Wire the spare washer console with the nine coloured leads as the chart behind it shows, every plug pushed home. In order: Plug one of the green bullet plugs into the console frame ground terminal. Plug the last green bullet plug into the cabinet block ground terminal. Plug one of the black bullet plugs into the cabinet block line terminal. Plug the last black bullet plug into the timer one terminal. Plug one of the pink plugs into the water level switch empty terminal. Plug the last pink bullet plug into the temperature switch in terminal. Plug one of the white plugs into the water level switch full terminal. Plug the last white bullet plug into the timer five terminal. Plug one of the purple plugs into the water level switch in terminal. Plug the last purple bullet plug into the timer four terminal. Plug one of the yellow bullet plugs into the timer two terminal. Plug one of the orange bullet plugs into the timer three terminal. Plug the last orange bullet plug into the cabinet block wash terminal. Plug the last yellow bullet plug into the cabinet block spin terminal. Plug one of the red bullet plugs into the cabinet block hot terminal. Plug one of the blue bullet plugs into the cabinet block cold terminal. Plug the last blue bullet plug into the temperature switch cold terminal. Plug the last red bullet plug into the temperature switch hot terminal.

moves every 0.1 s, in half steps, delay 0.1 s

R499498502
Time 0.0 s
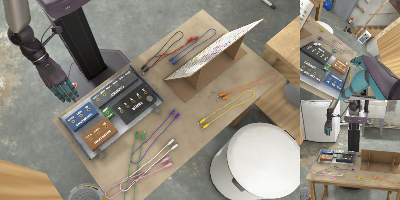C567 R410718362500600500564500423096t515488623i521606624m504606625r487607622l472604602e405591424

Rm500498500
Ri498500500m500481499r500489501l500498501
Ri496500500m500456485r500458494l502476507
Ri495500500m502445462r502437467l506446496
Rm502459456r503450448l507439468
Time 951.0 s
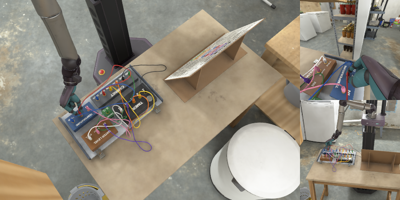C567 R406772353539583459424504436000t511537625i520556627m507545563r489543556l478542551e404646417

hold
hold
R500500500t506519493i499480492
hold
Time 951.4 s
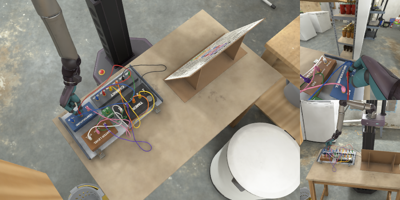C567 R406772354539583459424504436000t511538624i519557627m507545563r489543556l478542551e404645417

R500502500
hold
R500504503
hold
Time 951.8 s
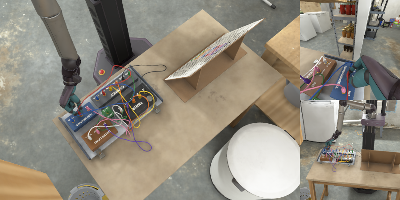C567 R406772353539583459424503436000t511537625i516557627m507545563r489543556l478542551e404646417

R499504504
R501504506
hold
R502504504
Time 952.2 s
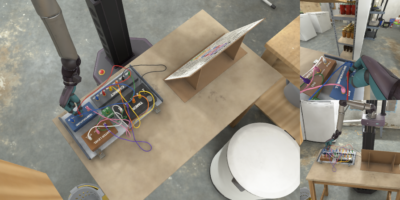C567 R406772353539582459424503436000t511537625i516557627m507545563r489543556l478542551e404646417

hold
hold
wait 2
R500504503
hold
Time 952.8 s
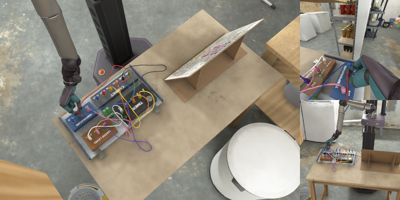C567 R406772353538582458424503436000t511537625i516557627m507545563r489543556l478542551e404646417

hold
R503504502
hold
R502502501
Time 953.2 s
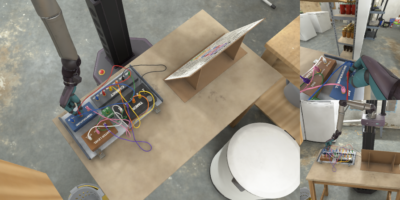C567 R406773353539583459424504436000t512537625i516557627m507545563r489543556l478542551e404646417

R499502502
R499500504
hold
R501500506
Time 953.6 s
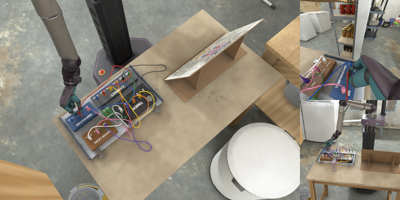C567 R406773353539583459424504436000t512537625i516557627m507545563r489543556l478542551e404646417

hold
R502500504
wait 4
R500502503
R500504503
hold
R502506504
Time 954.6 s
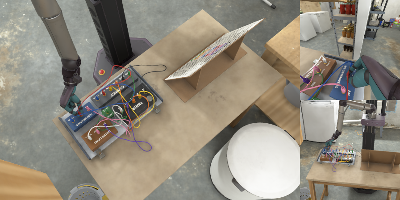C567 R406773353538583459424503436000t512537625i516557627m507545563r489543556l478542551e404646417

hold
hold
hold
R500502503
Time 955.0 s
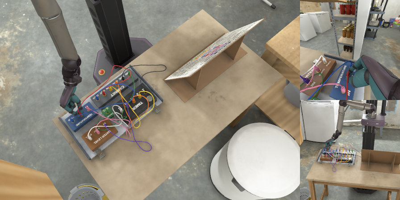C567 R406773353538582458423503436000t512537625i516557627m507545563r489543556l478542551e404646417

R500500503t503516495i502485495
Rt501505499i501495499
Rt500499500i500501500
R502500501t500497500i500503500
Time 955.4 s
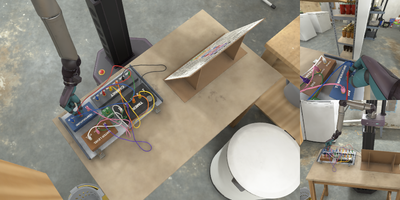C567 R406773353538583459424503436000t512537625i516558627m507545563r489543556l478542551e404646417

Rt500495499i499504499
Rt502491499i498513499m500499505r500498503l501498502
Rt502494500i498512498m500500506r501497504l500499503
Rt502498500i499504498m500499503r500499505l501498506
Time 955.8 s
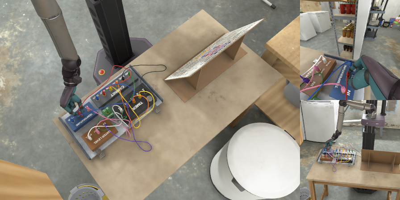C567 R406773353539583459424504436007t513531624i516562627m507545564r490542557l478541551e404646417

Rt501502500i500496499m500498504r500500503l500500504
Rm500498504r500500502l500500502
Rm499500505r500500502l500500502
Ri500498500r500500502
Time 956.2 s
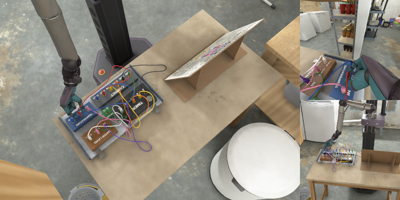C567 R406773353539583459424504436009t515530624i515565625m507543571r490541562l478540557e404646417

Rr500500502
R500498503m500500501r500500502l500500501
Rm500500501r500500502
R500494503498500499500
R500486503494500498500r500499501l501499501
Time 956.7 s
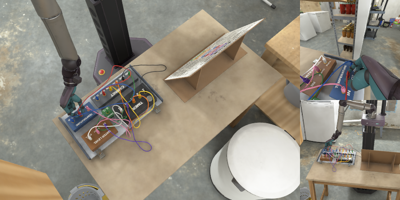C567 R406773353539583459424504436009t515530624i515564625m506543574r490541565l478540559e404646417

R502478504490500497500
R502474504487500498500
R502478504
R500486503493500500500
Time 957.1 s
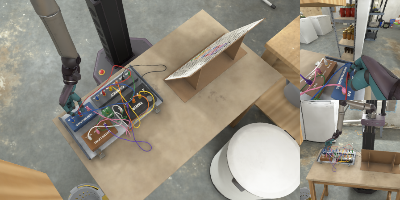C567 R406770353539580454424501436009t515530624i515564625m506543574r490540566l479539560e402645418

hold
hold
Rt500505500i500495500
R502498501
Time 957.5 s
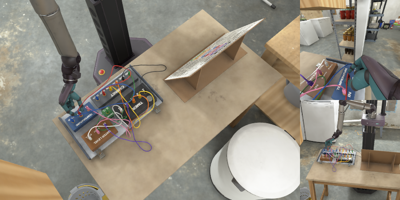C567 R406769353539579453424500436008t515530624i515564625m506543574r490540566l479539560e401645419

Ri500495500
Rt500504500i500495500
Rt500504500i500495500
R500498503t500504500i501494500
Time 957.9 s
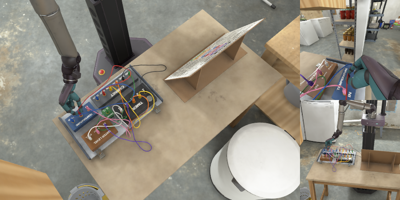C567 R406769353540579453424500436000t515536624i516557626m506543574r490540566l479539560e401645419

Rt500502499i500497499
Rt501506498i501493497m500500498r500501498l500500499
Rt501508497i502492496m500500497r500500497l501500497
Rt501509497i502491497m500500497r500500497
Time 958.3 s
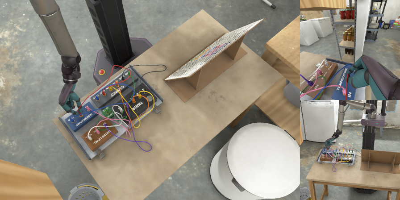C567 R406768353540579453424500436000t515537624i516554625m506544573r490540565l479539559e401645419

R500500503t501507498i501493498m500500497r500500497l501500497
R502504501t500505499i500495499m500500497r500500497l500500497
R502508501m500500497
R502512501i501494498m500500497r500501498l500501499
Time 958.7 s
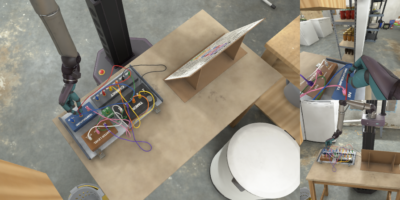C567 R406769353539579453423500436000t515537624i516554625m506544569r490540561l479539555e401645419

R500514503t501507498i501493498l500501499
Rt500509497i501492497m500500497r500501498l500501499
Rt500510497i501491497r500501498l500501498
Rt500511496i502490496m500501497r500501498
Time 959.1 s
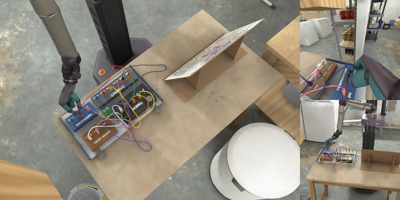C567 R406769353539578452423499436000t516537624i517553625m506544566r490541559l479540554e401646419

Rt500512496i502489496r500501498l500501498
hold
Rr499501498l500501499
Rt500512496m500500499
hold
R502510504
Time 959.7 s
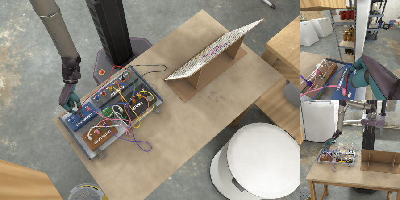C567 R406769353539578452423499436000t516537624i517553625m506545563r490543556l478542551e401646419

R502512504
R504514505
R504516505
R504518505
R504520505
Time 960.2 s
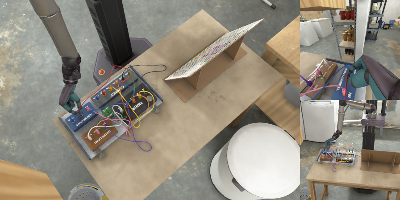C567 R406770353539578452423499436000t517537624i517553625m506545563r490543556l478542551e401647419

hold
R503514507
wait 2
R502506504
R502498504
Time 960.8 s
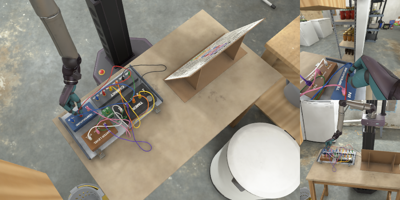C567 R406771353539578452423499436000t517537624i517553625m506545563r490543556l478542551e401648418

R500496503t499507498i500495498m500500502r500499502l500499501
Rt499498499i499504499m500500505r500498506l501499502
R500498503t499492500i498510500m500498508l501498507
Rt499491500i498511500m500499508
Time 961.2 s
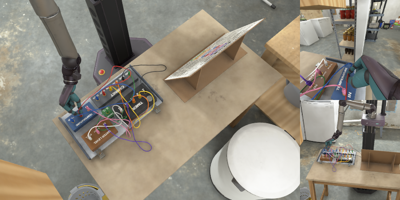C567 R406770353540579453424500436000t516537624i516555625m506545565r490541558l478541552e401647418

Ri499509501r500500502
Ri500504500r500500502l500499502
Rt500499500i500501500m500500502r500500502l500500502
Rr500500502
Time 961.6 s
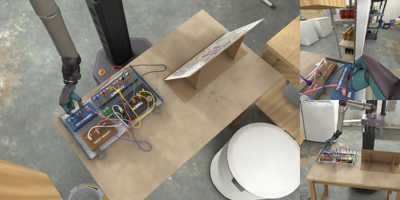C567 R406770353540579453424500436011t515528624i515565625m506544573r490540563l478539559e401647418

Rt500501500r500500502
Rl501500500
Rr500500501
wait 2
R495490511
R486482520
R475468532
